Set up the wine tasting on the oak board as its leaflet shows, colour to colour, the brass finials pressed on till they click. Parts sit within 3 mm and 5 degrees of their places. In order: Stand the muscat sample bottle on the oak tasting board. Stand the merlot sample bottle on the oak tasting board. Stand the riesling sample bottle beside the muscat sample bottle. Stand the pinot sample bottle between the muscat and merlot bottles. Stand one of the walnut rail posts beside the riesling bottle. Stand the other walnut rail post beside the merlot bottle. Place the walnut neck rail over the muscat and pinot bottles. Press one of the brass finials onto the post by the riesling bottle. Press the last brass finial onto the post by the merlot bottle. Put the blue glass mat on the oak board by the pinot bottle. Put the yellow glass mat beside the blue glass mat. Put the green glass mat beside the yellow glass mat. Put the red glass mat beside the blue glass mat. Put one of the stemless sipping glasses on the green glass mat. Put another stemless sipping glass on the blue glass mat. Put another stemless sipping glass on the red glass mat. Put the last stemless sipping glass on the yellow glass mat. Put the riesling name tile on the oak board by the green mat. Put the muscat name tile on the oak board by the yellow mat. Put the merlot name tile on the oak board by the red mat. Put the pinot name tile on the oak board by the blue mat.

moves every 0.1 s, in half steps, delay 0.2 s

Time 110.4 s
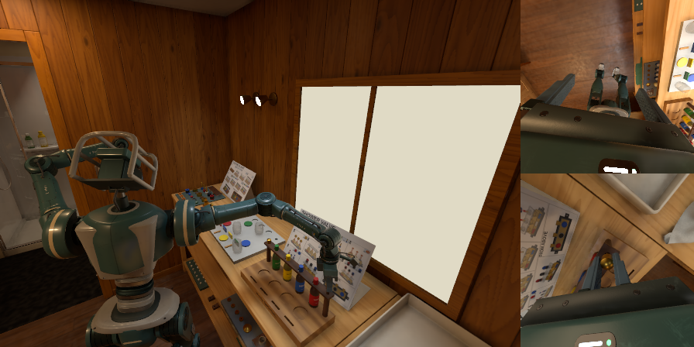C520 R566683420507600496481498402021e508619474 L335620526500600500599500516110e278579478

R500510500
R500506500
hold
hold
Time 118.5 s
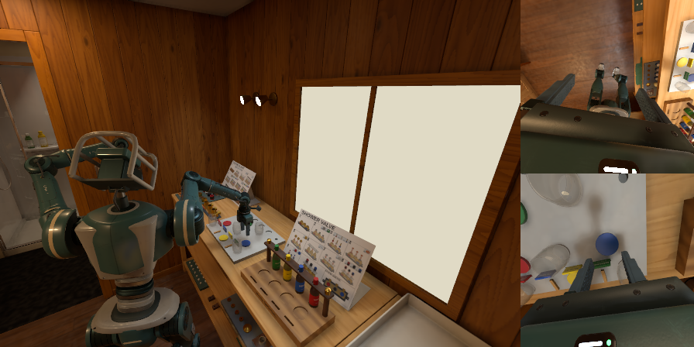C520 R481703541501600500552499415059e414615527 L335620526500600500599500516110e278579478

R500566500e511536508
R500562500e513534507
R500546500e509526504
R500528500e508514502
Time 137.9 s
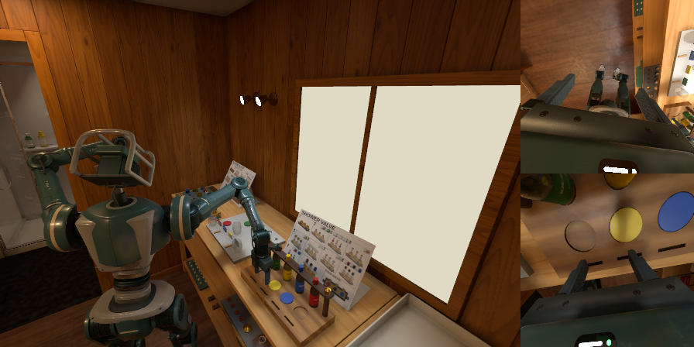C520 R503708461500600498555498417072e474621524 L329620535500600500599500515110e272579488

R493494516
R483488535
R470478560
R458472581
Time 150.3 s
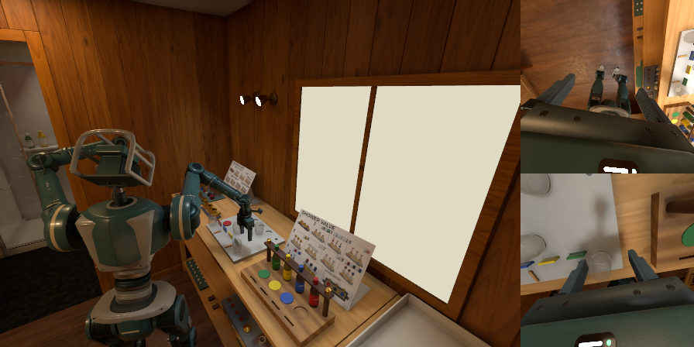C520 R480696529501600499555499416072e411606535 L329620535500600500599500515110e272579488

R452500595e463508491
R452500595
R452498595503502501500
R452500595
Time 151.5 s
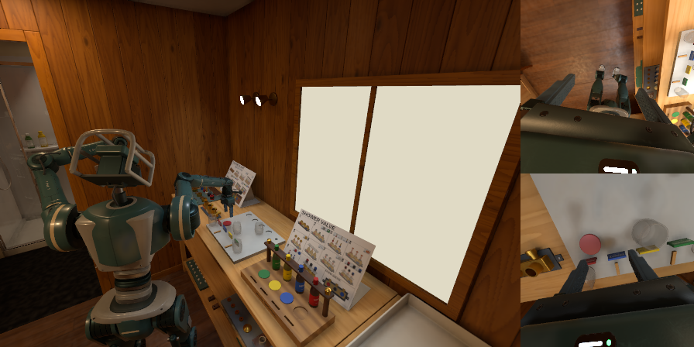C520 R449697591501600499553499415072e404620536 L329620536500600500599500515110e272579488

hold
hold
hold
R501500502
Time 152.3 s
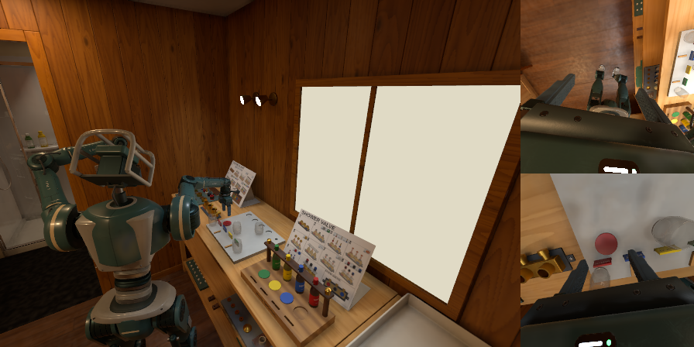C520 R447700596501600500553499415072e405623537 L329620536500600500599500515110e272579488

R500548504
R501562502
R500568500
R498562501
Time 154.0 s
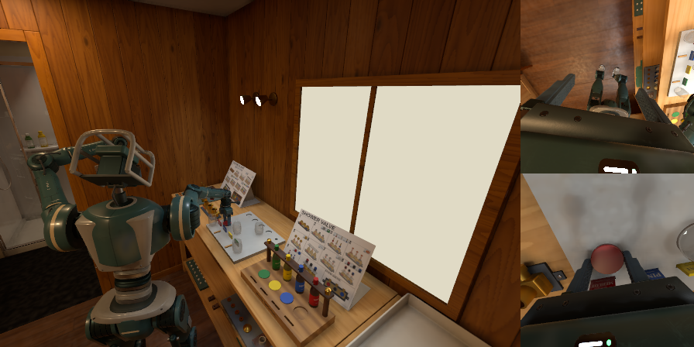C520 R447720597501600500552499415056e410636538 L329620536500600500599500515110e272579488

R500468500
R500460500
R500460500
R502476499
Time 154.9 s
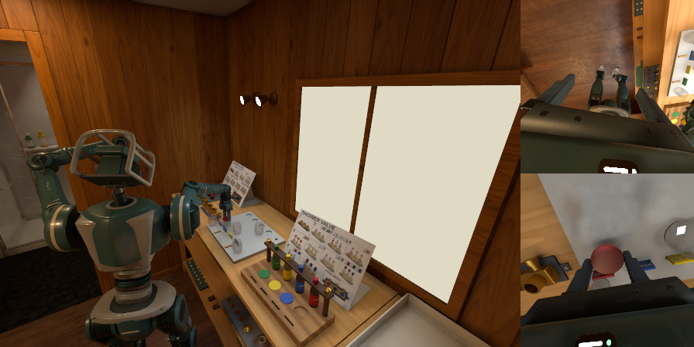C520 R447712597501600500552499415056e408631537 L329620536500600500599500515110e272579488

R501460497e492468498 Le501500502
R506432483
R516414466500498500500
R528426439
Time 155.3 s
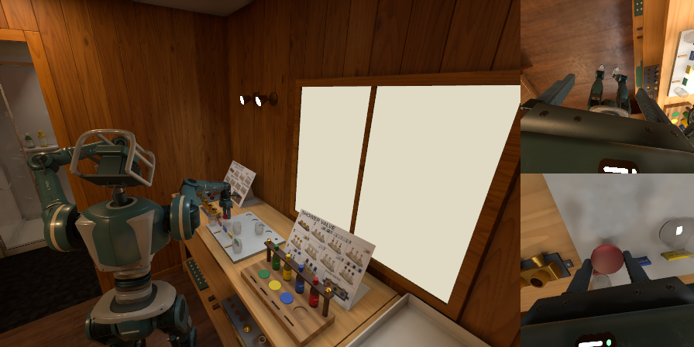C520 R447703596501600500552499415056e405624537 L329620536500600500599500515110e272579488

R537452415e469444481
R545478404e477456483
R547494399e486468487
R547502399e492474490
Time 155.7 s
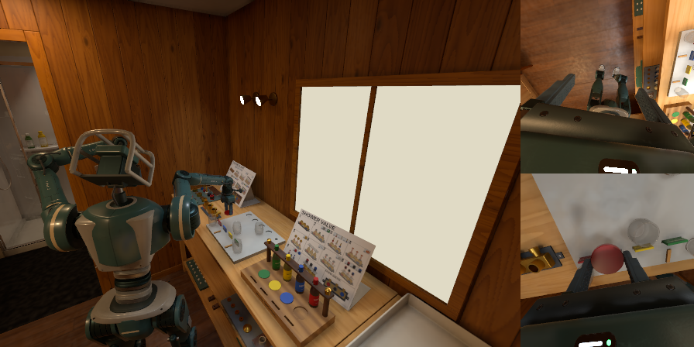C520 R455692579501600501553500415056e399612533 L329620535500600500599500515110e272579488

R547502399e502476495
R546500397500498500500e510476497
R547502396e516480500
R547500399e525484504
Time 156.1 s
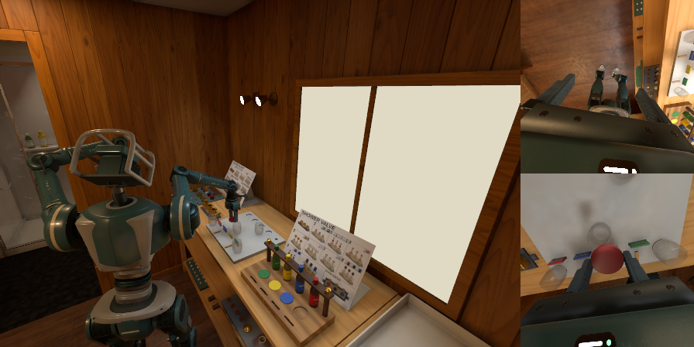C520 R464692557501600500553500415056e399607531 L329620536500600500599500515110e272579488

R548500398e533482507
R547500399e543482508
R547502399e553484509
R547500399
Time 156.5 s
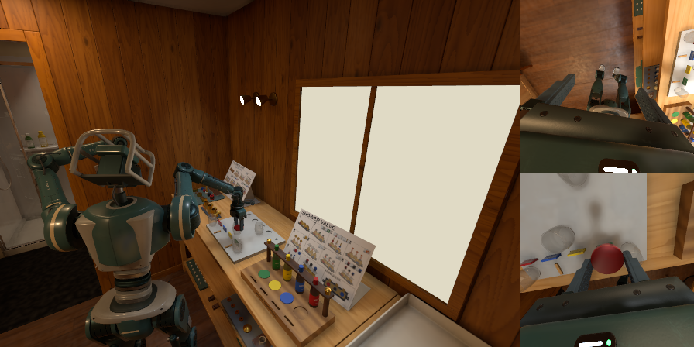C520 R474692534501600500553500415056e406602533 L329620536500600500599500515110e272579488

R547500399
R548500398
R548500398499498498500
R547500399e594492496
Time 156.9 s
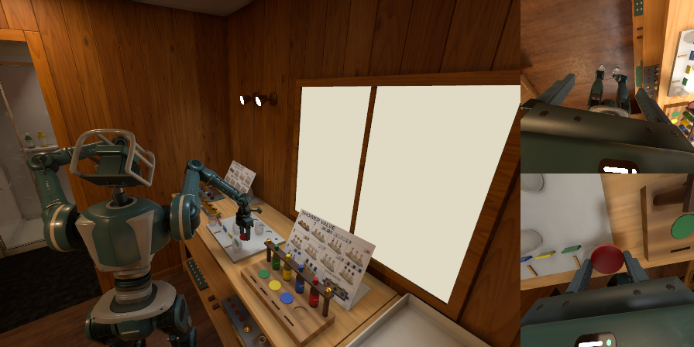C520 R484692511500600500553500415056e422600535 L329620536501600500599499515110e272579488

R547500399
R547502399
R550504401
R553508402
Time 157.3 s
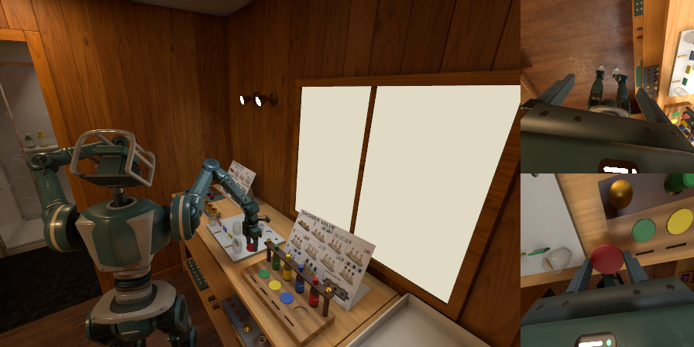C520 R494692489501600500554500416056e444600532 L329620535501600500599499515110e272579488

R556510403
R559512405499498498500
R561516409
R565520411
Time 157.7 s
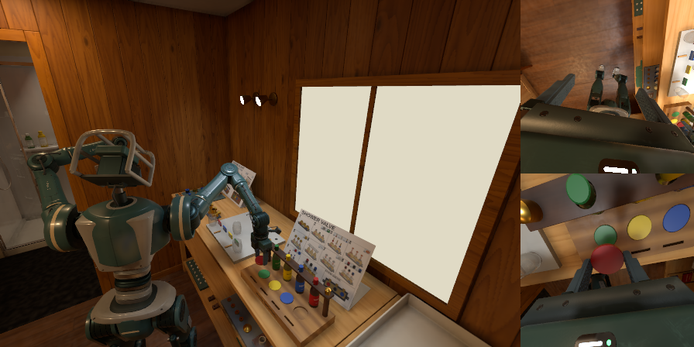C520 R505694468500600500555500416056e468605524 L329620535501600500599499515110e272579488

R568522412
R570526415
R571528417
R572528419
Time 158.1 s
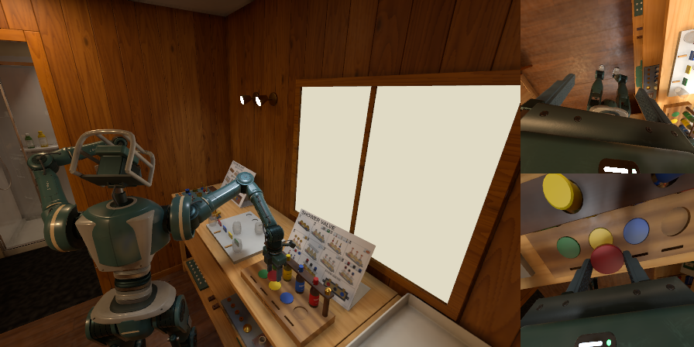C520 R520699448500600500555500416056e487612509 L329620535501600500599499515110e272579488

R571528422
R570532424500498500500
R565536427
R549536448499500498500
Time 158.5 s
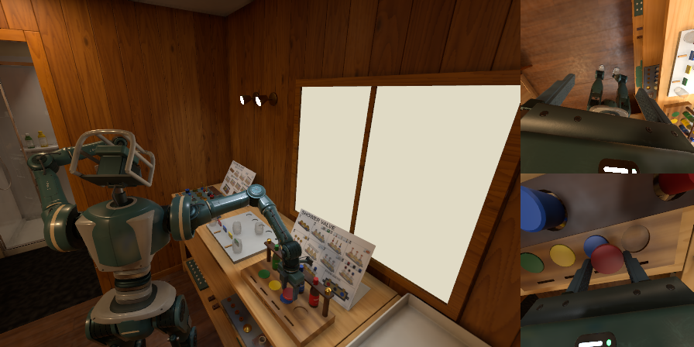C520 R535706430499600500556500417056e499621490 L329620536501600500599499515110e272579488

R530530472
R514518492
hold
hold
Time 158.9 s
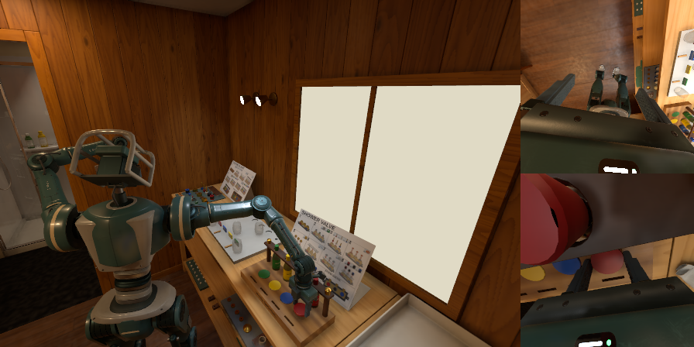C520 R542712422500600499556499417056e502626479 L329620535500600500599499515110e272579488

hold
R498506501
R497512502
R497514502
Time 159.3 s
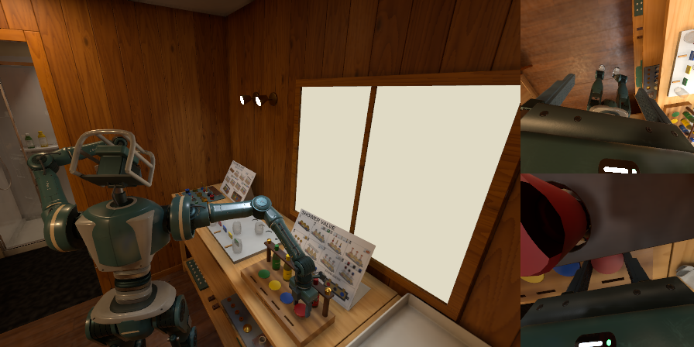C520 R542712422500600499556499417056e502626480 L329620536500600500599500515110e272579488

R499512503
R501510502
R500508500498500501500
hold
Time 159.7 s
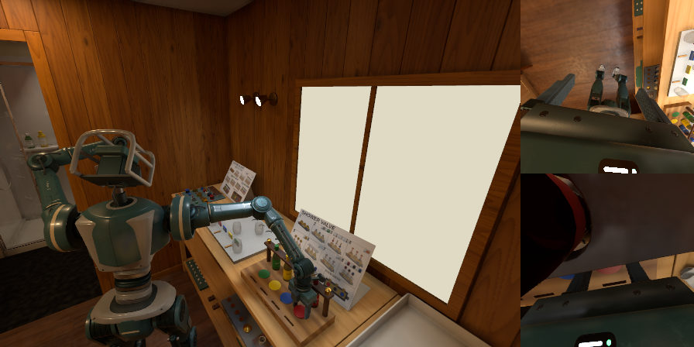C520 R541715423500600499556499417056e503627479 L329620535500600500599500515110e272579488

hold
R500500500
hold
R500500500500500500514
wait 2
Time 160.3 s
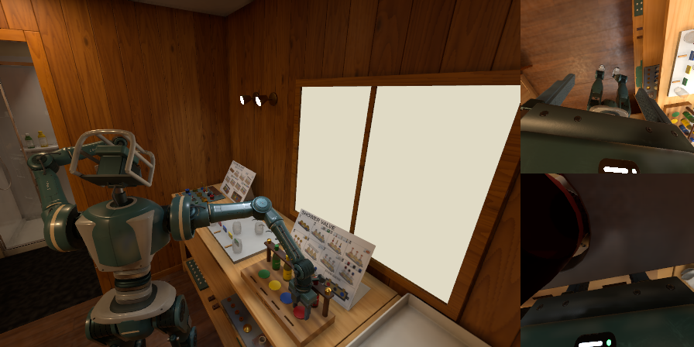C520 R541716423500600498556499417059e503627479 L329620535500600500599500515110e272579488

hold
R500498500
R500482500
R499462503
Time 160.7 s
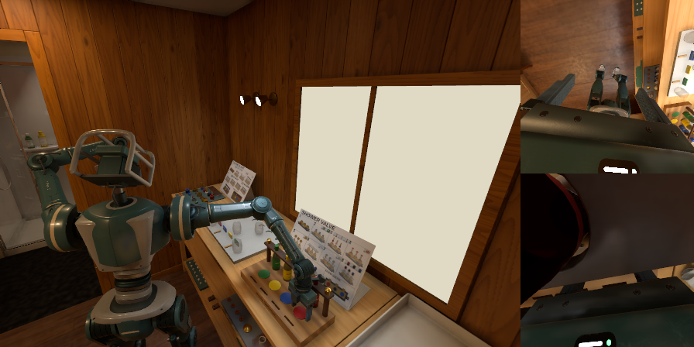C520 R541716423500600498556499417070e503627479 L329620535500600500599500515110e272579488

R491434512
R479418528502500499500
R464428550
R450450571502500499500
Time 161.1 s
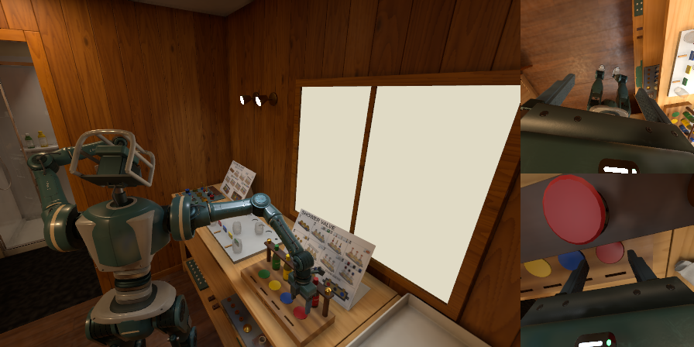C520 R539703425500600499556499417070e500623487 L329620535500600500599500515110e272579488

R441474583502500499500
R438492587501500497500
R436500591502502499500
R436500591502502499500
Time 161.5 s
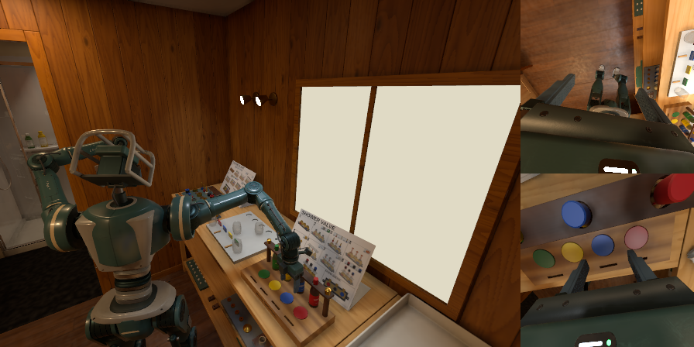C520 R528696443503600499555498417070e490616505 L329620536500600500599500515110e272579488

R438500590503500498500
R438502590
R438502590502500499500
R437500588502500499500e414468550
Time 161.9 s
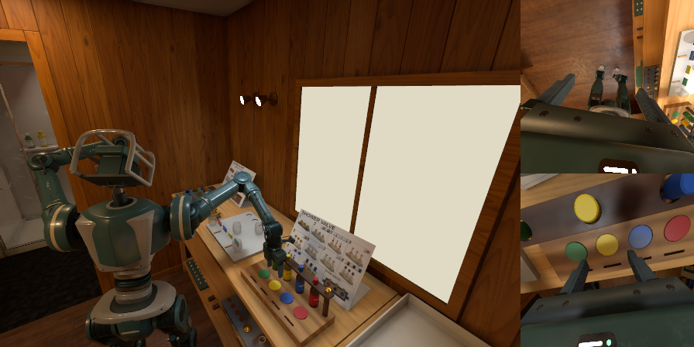C520 R514696462504600501555499416070e475609520 L329620535500600500599500515110e272579488

R435498589
R437500588502502499500
R438500590
R438500590502500499500
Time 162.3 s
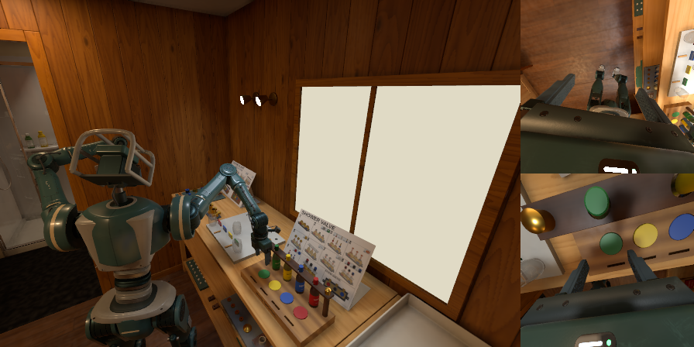C520 R500696482506600502554498416070e454603531 L329620535500600500599500515110e272579488

R437500588503500498500
R437500588
R437500588502500499500
R435500589502500499500e399486487
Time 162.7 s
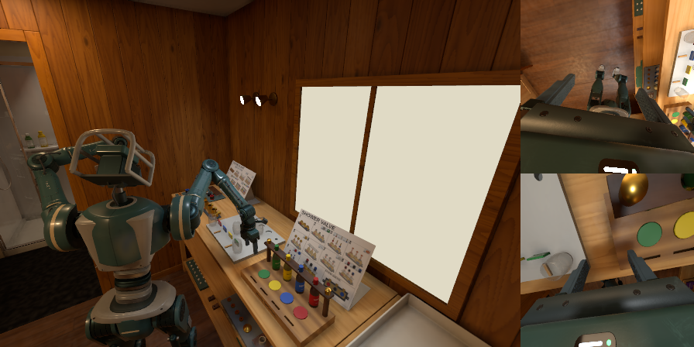C520 R487696502508600503554498416070e430600535 L329620535500600500599500515110e272579488

R437500588503500498500
R437498588
R437498588502500499500
R438500590
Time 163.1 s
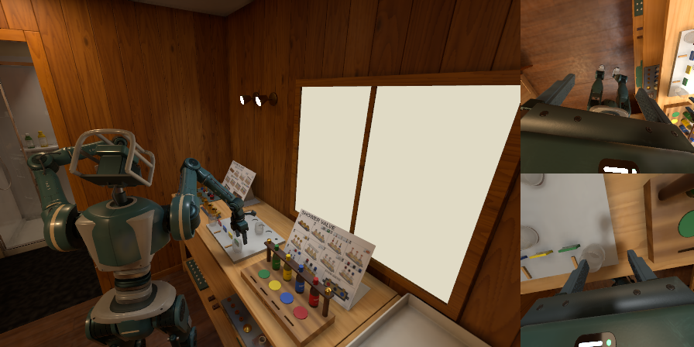C520 R473696521510599505554499416070e408598531 L329620535500600500599500515110e272579488

R437502588502502499500e435504474
R437500588502502499500e455490472
R437500588502500499500e473482476
R438500587502500499500e485480481
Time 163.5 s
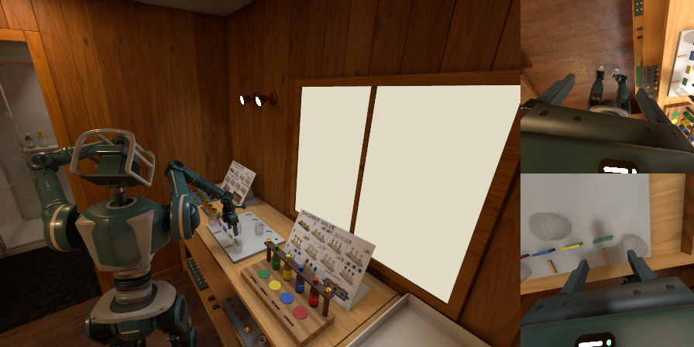C520 R460696541511599505553499415070e393598526 L329620536500600500599500515110e272579488

R438498587503502498500e495480487
R438498590e498486492
R437500588501500497500e502494499
R437500588501500497500e500508504
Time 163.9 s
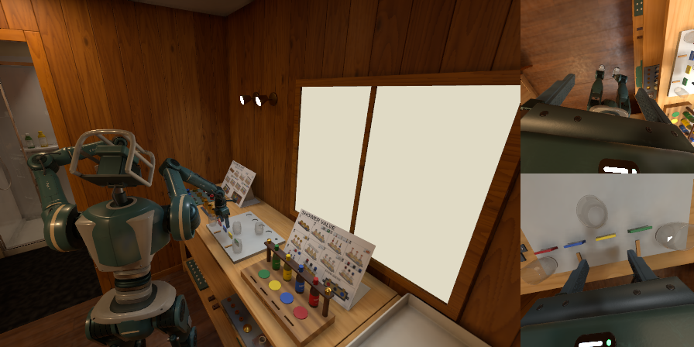C520 R447696560513599507553499415070e391595523 L329620535500600500599500515110e272579488

R439500589503502498500e498518508
R438502587e492532511
R438504587502500499500e489546513
R442510580502500499500
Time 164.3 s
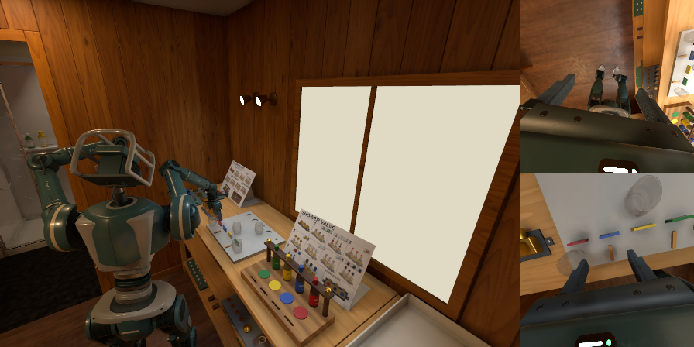C520 R433696580515599508553499415070e390599524 L329620535500600500599500515110e272579488

R457516558502500499500
R476520534502500499500
R490514515
hold
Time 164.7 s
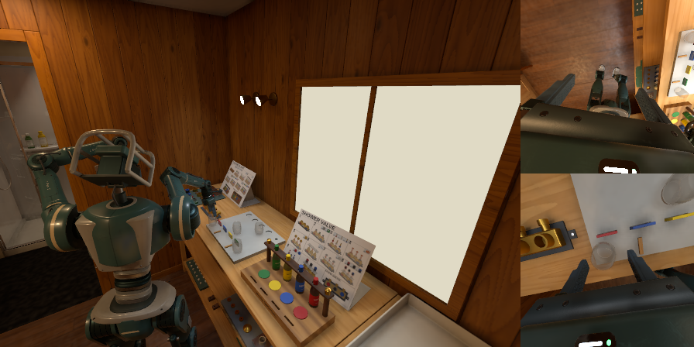C520 R424699593516598509553499415070e389609527 L329620536500600500599500515110e272579488

hold
hold
R497516504
R496536505503500501500
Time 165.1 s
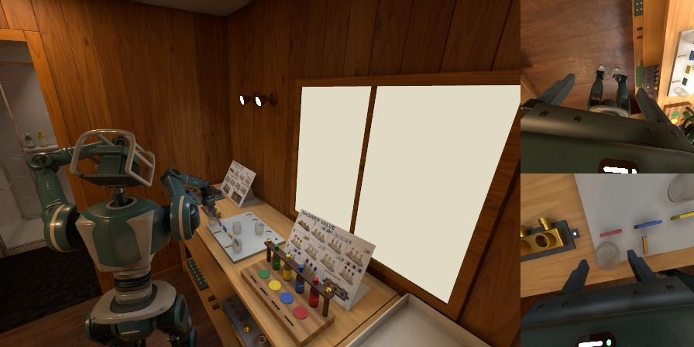C520 R424700594516598509553499415070e389610527 L329620535500600500599500515110e272579488

R498558501
R500568500e510538513
R500558500e511532512
R500538500
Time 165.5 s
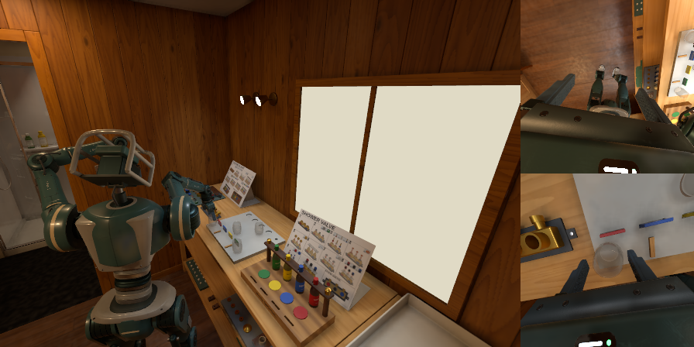C520 R423711594516598510553500415070e390617530 L329620535500600500599500515110e272579488

R500518500
R500506500
R500500500
hold
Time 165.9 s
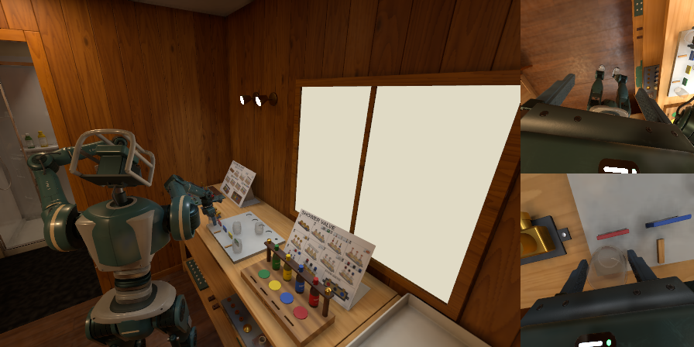C520 R423716594516598510553500415070e391620531 L329620535500600500599500515110e272579488

R500500500500500500483
hold
R500500500
hold
R500496500500500500492
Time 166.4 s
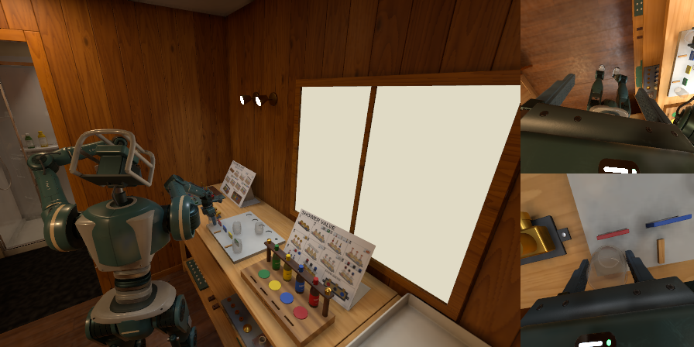C520 R423716594516598510553500415058e391620531 L329620535500600500599500515110e272579488

R500482500
R500468500
R500460500
R500460500
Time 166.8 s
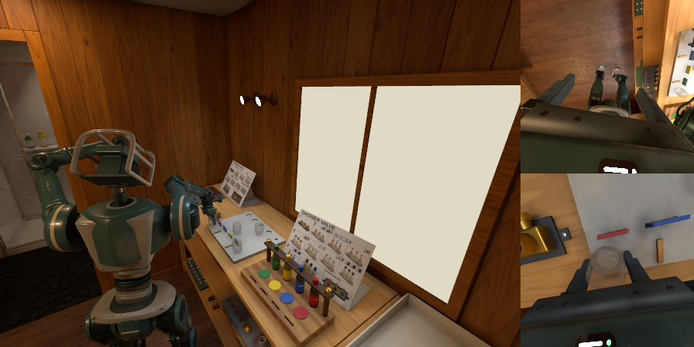C520 R423714594516598510553500415057e390618530 L329620536500600500599500515110e272579488

R500474500
hold
hold
R506500483498500501500e503484498
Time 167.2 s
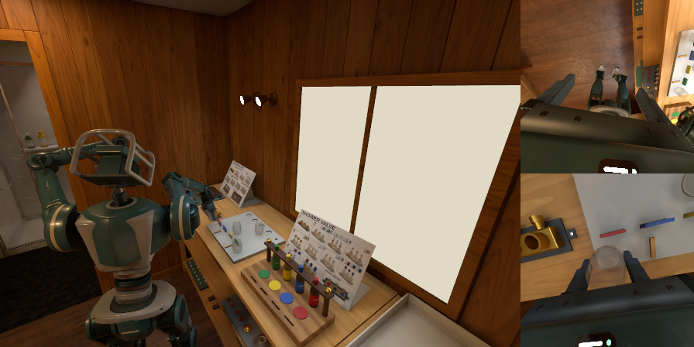C520 R423707594516598510553500415057e389615529 L329620535500600500599500515110e272579488

R515500462
R528498434498500505500
R535496410497500506500
R538496399495500507500e513438486
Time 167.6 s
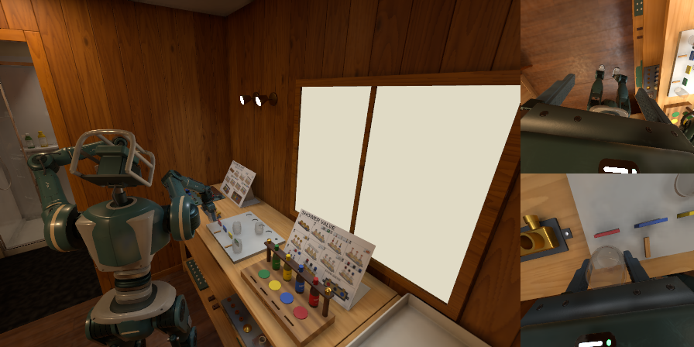C520 R425707589515598510553500415057e389609527 L329620536500600500599500515110e272579488

R539496398494498506500e517446489
R539498398494498506500e512460489
R538498396494500506500e509470491
R539496398495500507500e516474496
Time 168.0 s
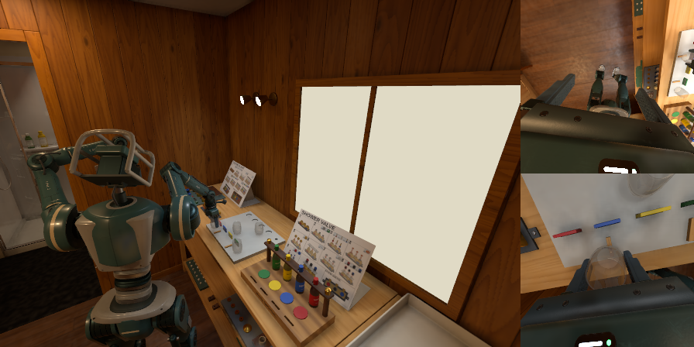C520 R433707567510599507553500415057e391597524 L329620535500600500599500515110e272579488

R542496399497500506500e525474500
R541498397496498505500
R539498398494498506500
R539498398495498507500
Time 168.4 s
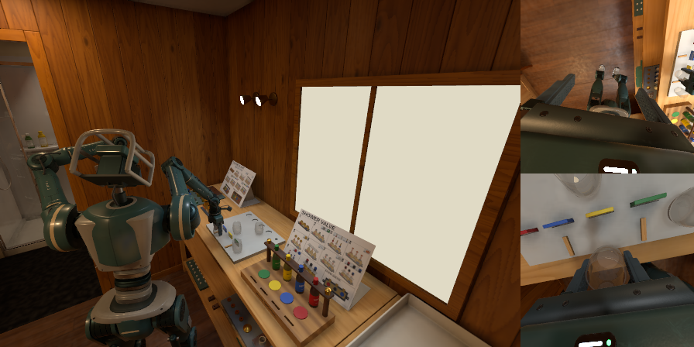C520 R442706544504600504553501415057e397591524 L329620536500600500599500515110e272579488

R539498398495498507500
R545498400
R548498402497500502500
R555498405497498502500
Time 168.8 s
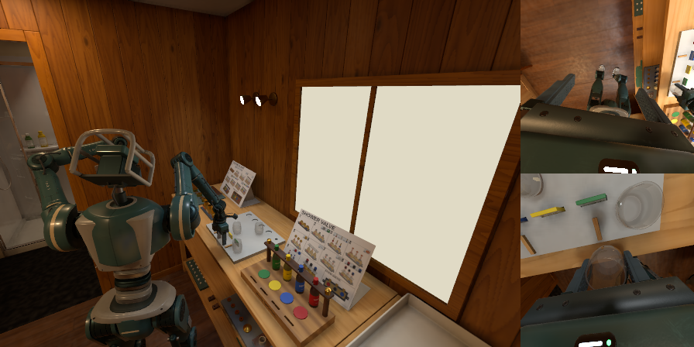C520 R450705521499600500554501416057e410588527 L329620536500600500599500515110e272579488

R565498411e583522522
R573498418501498497500
R582498425502500495500
R588496433504498491500
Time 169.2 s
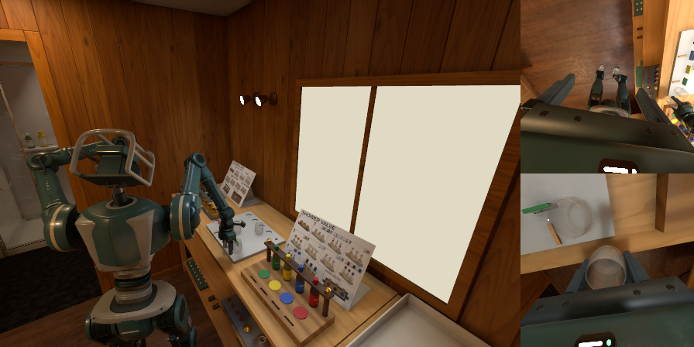C520 R463705501498600499555500416057e428593531 L329620536501600500599499515110e272579488

R593496441506498490500
R600498449507500487500
R603498454507500487500
R602500457507498487500
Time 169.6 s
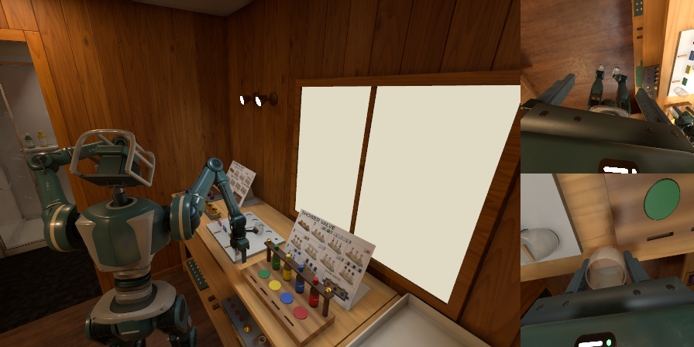C520 R482704487503600502555500417057e449601531 L329620536501600500599499515110e272579488

R596504458507498487500
R570514470506500490500
R540518482503500494500
R517512493
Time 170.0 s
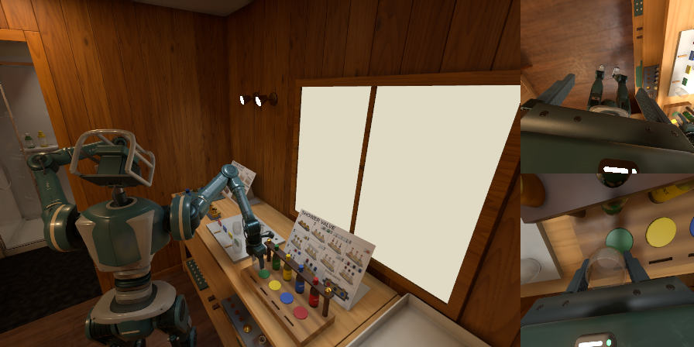C520 R503705477512599508556499417057e467607526 L329620535500600500599499515110e272579488

hold
R501500502
hold
hold
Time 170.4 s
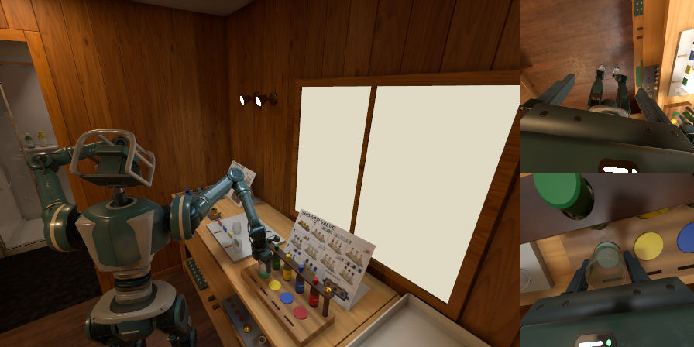C520 R507707475514599509556499417057e469609525 L329620536500600500599500515110e272579488

R498508501
R497514504499502498500
R499516503
R500514500
hold
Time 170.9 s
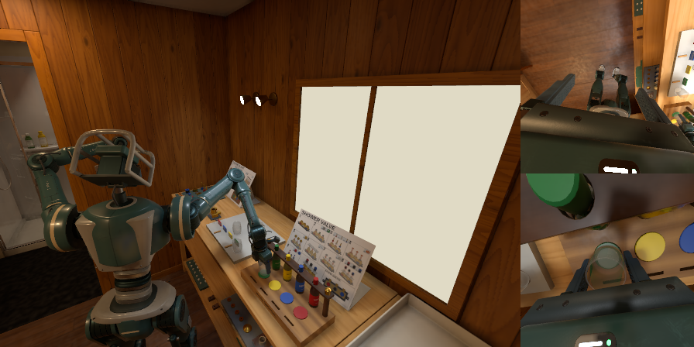C520 R506709476515599508555499417057e469610525 L329620535500600500599500515110e272579488

hold
hold
R499502498500500500513
hold
hold
